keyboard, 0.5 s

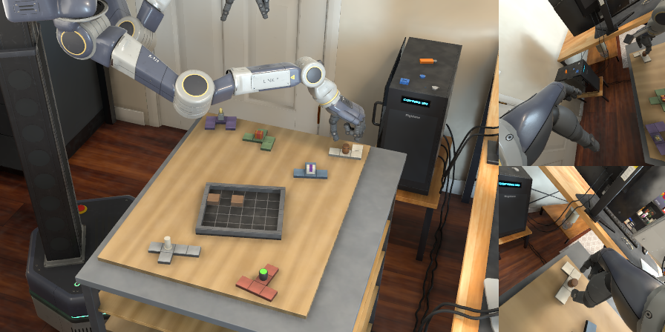R 259 1058 1471, 0 100 0, 100 0 -4, 25, tips 15 19 124, 15 74 125, 6 44 74, -10 40 67, -22 39 60. L -16 835 1749, 0 100 0, -99 0 -17, 96, tips 15 12 123, 21 -106 124, 4 -106 125, -13 -107 122, -28 -104 102. Base. Camera 1130, 0 62 79, 100 0 0

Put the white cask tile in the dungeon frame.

R> f18 s1 x7 thumb 0 6 0 index 0 -5 0
